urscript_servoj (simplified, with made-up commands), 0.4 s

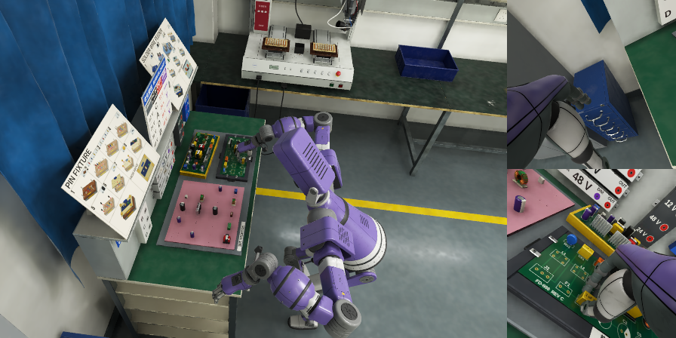R joints 100 103 -75 119 76 -43 22, 445 -431 49, 4 -1 -100, 100 4 4, 8, tips 15 35 124, 23 60 125, 6 58 125, -10 43 56. L joints 77 104 -22 129 -96 74 -131, 420 380 197, 0 0 -100, -97 -26 0, 96, tips 15 12 123, 21 -106 124, 4 -106 125, -13 -107 122. Torso joints 300. Base. Camera 373 950 1480, 1 -68 -73, -100 -7 6
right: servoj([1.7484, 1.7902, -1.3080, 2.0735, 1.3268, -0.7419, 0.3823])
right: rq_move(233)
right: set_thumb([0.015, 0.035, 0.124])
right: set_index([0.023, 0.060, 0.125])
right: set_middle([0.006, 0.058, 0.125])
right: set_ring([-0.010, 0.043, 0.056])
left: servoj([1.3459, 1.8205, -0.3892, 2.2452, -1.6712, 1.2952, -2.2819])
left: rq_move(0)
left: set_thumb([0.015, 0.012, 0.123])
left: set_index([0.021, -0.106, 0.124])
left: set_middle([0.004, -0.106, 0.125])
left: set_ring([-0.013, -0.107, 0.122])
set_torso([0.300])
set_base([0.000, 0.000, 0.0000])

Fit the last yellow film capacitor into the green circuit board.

right: servoj([1.7457, 1.7889, -1.3100, 2.0724, 1.3258, -0.7403, 0.3801])
right: rq_move(216)
right: set_thumb([0.015, 0.032, 0.124])
right: set_index([0.023, 0.063, 0.126])
right: set_middle([0.006, 0.062, 0.125])
